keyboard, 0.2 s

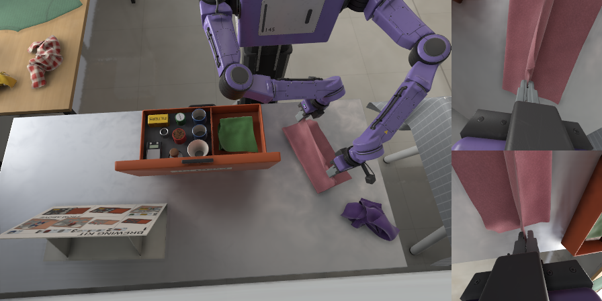R 289 1058 606, -29 96 3, -89 -25 -38, 6. L 380 1061 373, -25 97 -6, 89 26 38, 3. Base. Camera 1111, -1 92 40, 100 1 0

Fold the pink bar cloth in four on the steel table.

R> d10 f11 w4 k2 j2 x3 L> d10 f10 w4 k1 j3 x3
